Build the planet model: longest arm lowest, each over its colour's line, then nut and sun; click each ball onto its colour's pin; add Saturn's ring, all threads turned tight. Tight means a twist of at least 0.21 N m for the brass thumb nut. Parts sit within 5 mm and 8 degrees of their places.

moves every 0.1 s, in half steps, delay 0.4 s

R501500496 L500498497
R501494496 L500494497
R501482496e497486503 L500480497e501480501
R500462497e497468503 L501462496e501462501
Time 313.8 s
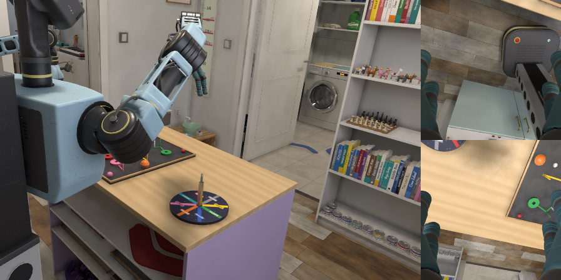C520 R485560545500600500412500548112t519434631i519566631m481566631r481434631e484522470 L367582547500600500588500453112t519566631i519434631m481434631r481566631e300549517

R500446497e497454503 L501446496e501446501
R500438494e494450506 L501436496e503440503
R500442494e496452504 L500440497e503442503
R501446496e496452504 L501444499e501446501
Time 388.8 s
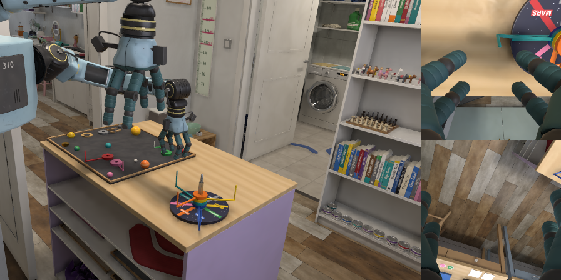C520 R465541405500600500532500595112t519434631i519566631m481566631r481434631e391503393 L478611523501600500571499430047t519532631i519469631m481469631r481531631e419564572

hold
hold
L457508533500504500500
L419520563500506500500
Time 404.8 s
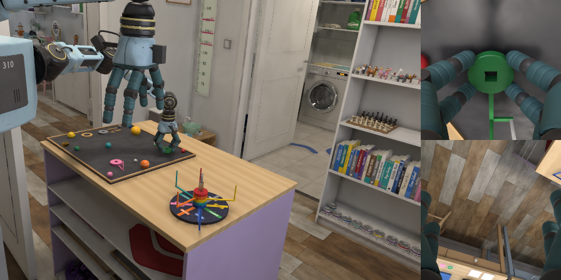C520 R465541405500600500533500595112t519434631i519566631m481566631r481434631e391503393 L466635603500600500410500456028t519522630i519478630m481477631r481523630e401544586

hold
hold
hold
hold
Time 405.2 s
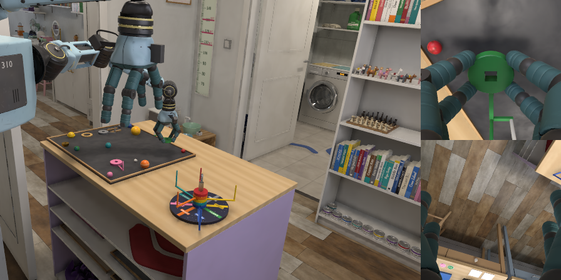C520 R465541405500600500533500595112t519434631i519566631m481566631r481434631e391503393 L466630602500600500410500456028t519522630i519478630m481477631r481523630e398541587

hold
L512492465500468500500
L525484429500436500500
L536476403500414500500
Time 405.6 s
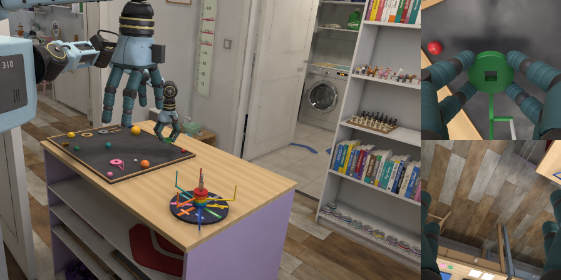C520 R465541405500600500533500595112t519434631i519566631m481566631r481434631e391503393 L466630602500600500410500456028t519522630i519478630m481477631r481523630e398541587

L537472399500408500500
L537468399500408500500
L536466401500408500500
L537466399500408500500
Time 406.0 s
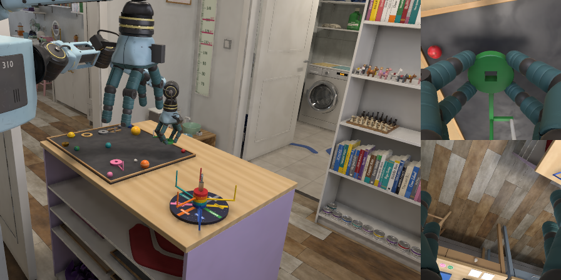C520 R465541405500600500533500595112t519434631i519566631m481566631r481434631e391503393 L471627590500600500433500425028t519522630i519478630m481477631r481523630e400541587

L537464399499408499500
L537464399499408499500
L534464399500406500500e548520474
L534464399500406500500
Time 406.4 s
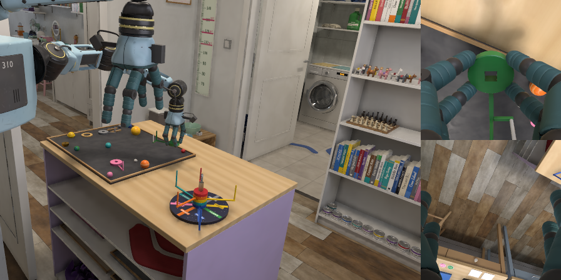C520 R465541405500600500533500595112t519434631i519566631m481566631r481434631e391503393 L477622574500600500478500402028t519522630i519478630m481477631r481523630e404544585

L537464399500408500500t499491498m500517494
L536468401500408500500
L536470401500408500500
L536472401499408499500
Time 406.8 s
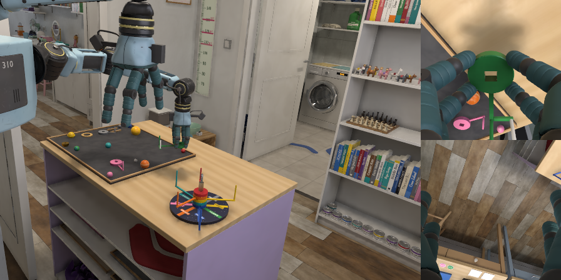C520 R465541405500600500533500595112t519434631i519566631m481566631r481434631e391503393 L484616556500600499535499406028t519522630i519478630m481477631r481523630e412548581

L537476399499408499500
L536480398500408500500
L534484399499408501500e556512429
L534490399500408500500e556504423
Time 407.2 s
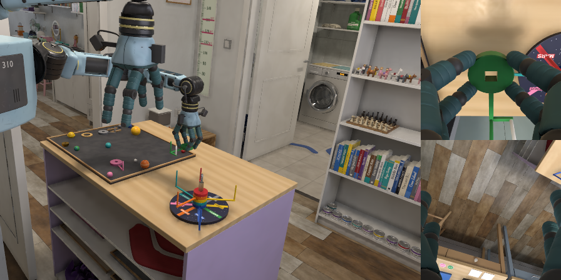C520 R465541405500600500533500595112t519434631i519566631m481566631r481434631e391503393 L491610538500600499581499441028t519522630i519478630m481478631r481523630e422552572

L536494401500408500500e550508417
L537500399499408499500e547508412
L536508401499408499500
L534516399500408500500
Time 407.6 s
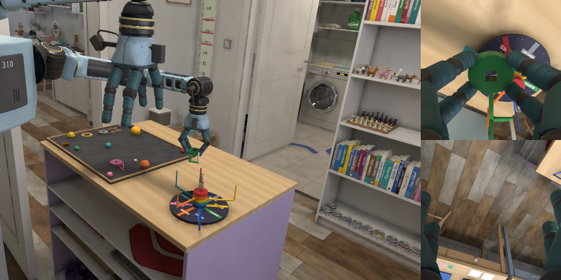C520 R465541405500600500533500595112t519434631i519566631m481566631r481434631e391503393 L498608520500600499600500495028t519522630i519478630m481478630r481523630e432554560

L531520405500414500500
L520514433499440499500
hold
L500500494
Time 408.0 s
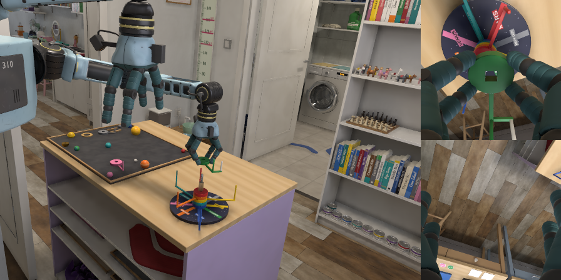C520 R465541405500600500533500595112t519434631i519566631m481566631r481434631e391503393 L505609502500600498586501551028t519522630i519478630m481478630r481523630e440556543

hold
hold
hold
hold
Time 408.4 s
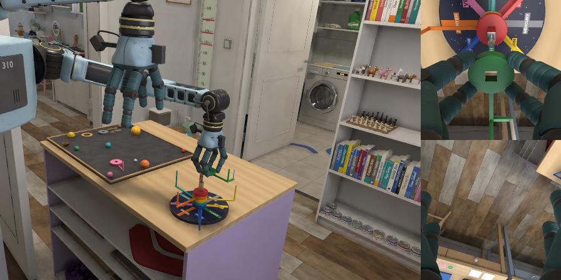C520 R465541404500600500533500595112t519434631i519566631m481566631r481434631e391503393 L508611493500600498570501571028t519522630i519478630m481478630r481523630e442556535

L480504514503500500500
L465512527
L466526526503498500500
L480538514
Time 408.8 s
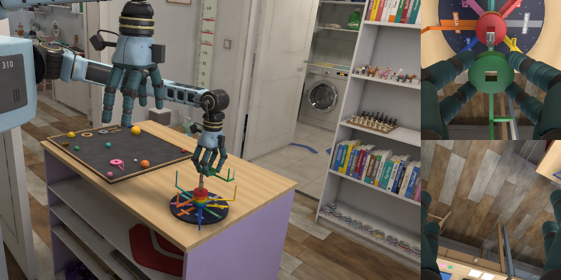C520 R465541405500600500533500595112t519434631i519566631m481566631r481434631e391503393 L508611493501600498570501571028t519522630i519478630m481478630r481523630e442556535

L493548504
L496550499501500501500
L497550497
L497548500
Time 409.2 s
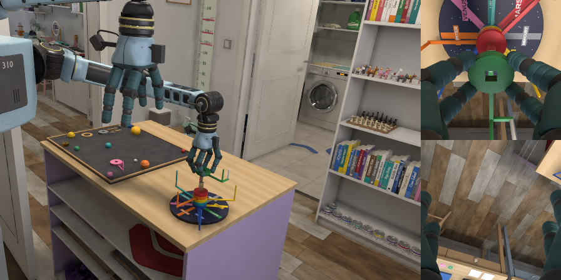C520 R465541405500600500533500595112t519434631i519566631m481566631r481434631e391503393 L504617498501600499570500572028t519522630i519478630m481478630r481523630e440559541

L496546501
L499542499
L499526499
hold
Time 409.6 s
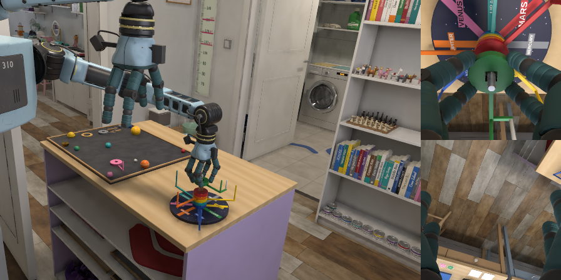C520 R465541405500600500533500595112t519434631i519566631m481566631r481434631e391503393 L503626498500600500570500572028t519522630i519478630m481478630r481523631e439562539

hold
hold
hold
Lt500493498i500511497m500513496r500487496
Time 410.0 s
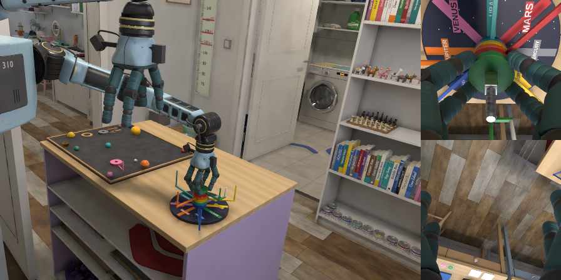C520 R465541405500600500533500595112t519434631i519566631m481566631r481434631e391503393 L504630497500600500570500572028t519522630i519478630m481478630r481523631e439564538

Lt500497499i500504499m500504499r500496499
Lt500501500i500499500m500499500r500501500
Lt500503500i500497500m500497500r500503500
Lt500505500i500495500m500495500r500505500
Lt500507500i500493500m500493500r500507500
Li500493500r500505500
Lt500503501i500496501
L496490499m500498501
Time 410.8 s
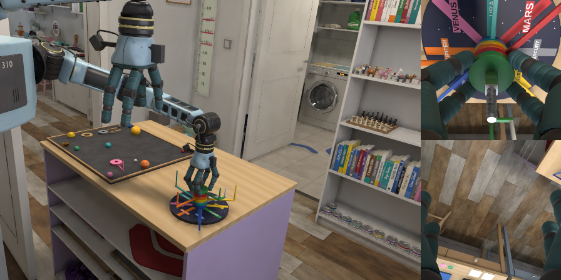C520 R465541405500600500533500595112t519434631i519566631m481566631r481434631e391503393 L504631497500600500570500572033t519525630i519476630m481475630r481526631e439564538

L497456500
L496416501
L486392509
L471394519500502500500
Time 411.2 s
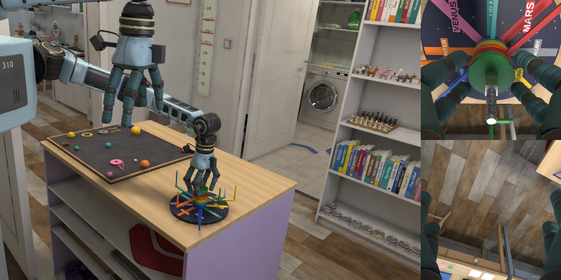C520 R465541405500600500533500595112t519434631i519566631m481566631r481434631e391503393 L504631497500600500570500572046t519531631i519469631m481470630r481531631e439564538

L440430547500504500500
L409470573500506500500
L386504590500508503500
L381518596500508503500
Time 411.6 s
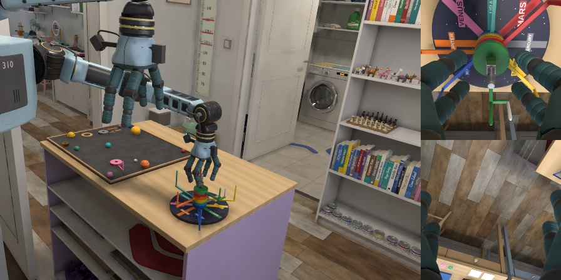C520 R465541405500600500533500595112t519434631i519566631m481566631r481434631e391503393 L503617498501600500570500572046t519531631i519469631m481469631r481531631e439558544

L379524595501508504500
L381528593501508504500
L382530592500508503500
L382532592500508503500
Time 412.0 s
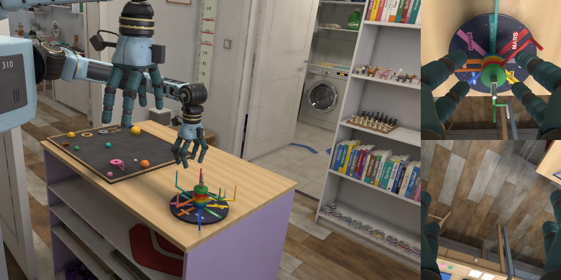C520 R465541405500600500533500595112t519434631i519566631m481566631r481434631e391503393 L487611511502600500572499569046t519531631i519469631m481469631r481531631e427556566

L382534592500508503500
L381534593500508503500
L381534593500508503500
L382534592500508503500e403424517
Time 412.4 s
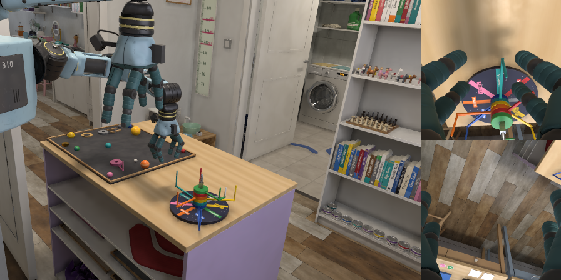C520 R465541405500600500533500595112t519434631i519566631m481566631r481434631e391503393 L467617528502600500576499565046t519531631i519469631m481469631r481531631e409547583

L384534590500508503500e408430505
L385534589500508503500e412434498
L384532590501508501500
L389530585501506501500
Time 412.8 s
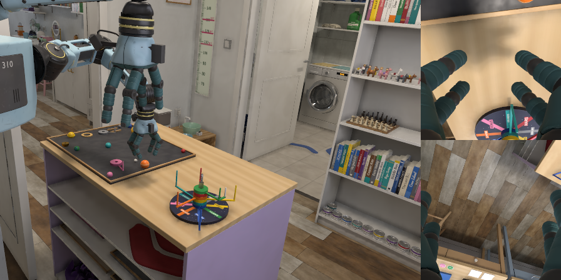C520 R465541405500600500533500595112t519434631i519566631m481566631r481434631e391503393 L446623545501600500579499561046t519531631i519469631m481469631r481531631e390532589

L424518557501504501500
L462508527
hold
hold
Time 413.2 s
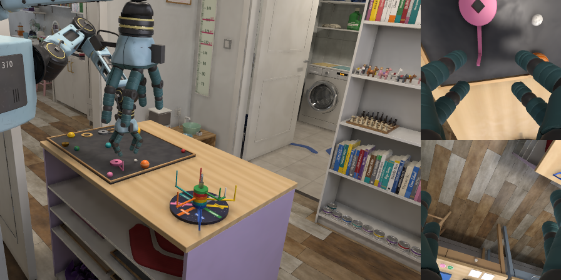C520 R465541405500600500533500595112t519434631i519566631m481566631r481434631e391504394 L423630564501600500582500557046t519531631i519469631m481469631r481531631e375520588

L500498497500500500500
L499498499
hold
L499504499
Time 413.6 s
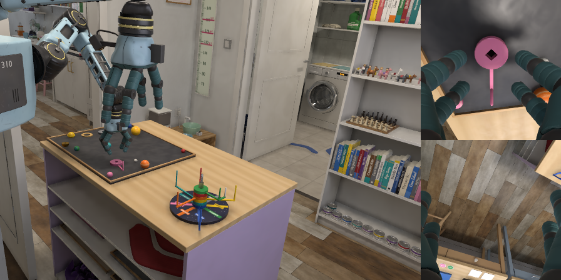C520 R465541405500600500533500595112t519434631i519566631m481566631r481434631e391504394 L418632568500600500583500556046t519531631i519469631m481469631r481531631e373518587

L499528499500498500500
L499556499500496500500
L499566499
L499560499
